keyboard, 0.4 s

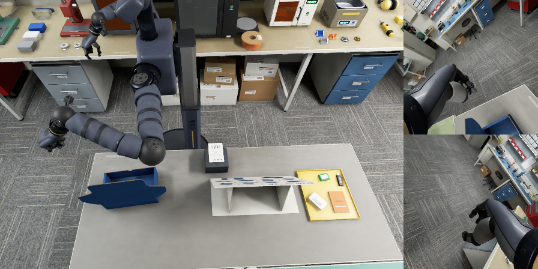R -651 954 1211, 0 100 0, -83 0 -56, 25, tips 15 19 124, 15 75 126, 6 44 74, -10 40 66, -21 39 60. L -563 828 504, 0 100 0, 100 0 8, 0, tips 9 -52 118, 19 -41 121, 6 -45 65, -10 -42 57, -21 -41 52. Base. Camera 1186, 0 83 56, 100 0 0

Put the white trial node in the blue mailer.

R> x1 L> thumb -1 6 2 index 0 -6 2 middle 0 1 3 ring 0 1 2 little 0 0 1 B -118 0 0.3
